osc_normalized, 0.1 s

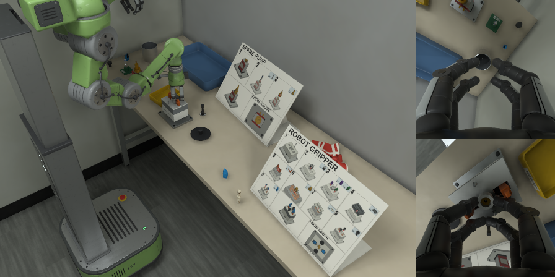R 447 -59 110, 0 -1 -100, 53 85 0, 18, tips 19 -17 146, 18 18 146, -18 6 141, -18 -5 142. L 527 456 321, 0 0 -100, -50 87 0, 19, tips 18 18 147, 18 -18 147, -18 -18 147, -18 18 147. Base. Camera -256 -1252 1124, 43 60 -68, 81 -59 -1

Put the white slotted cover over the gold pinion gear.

[0.000, 0.000, 0.000, 0.000, 0.000, 0.000, 0.75, 0.000, -0.121, 0.049, 0.000, 0.170, 0.075, 0.000, 0.085, 0.040, 0.000, -0.086, 0.041, 0.000, 0.000, 0.000, 0.000, 0.000, 0.000, 0.70, 0.000, 0.000, 0.000, 0.000, 0.000, 0.000, 0.000, 0.000, 0.000, 0.000, 0.000, 0.000, 0.000, 0.000, 0.000]
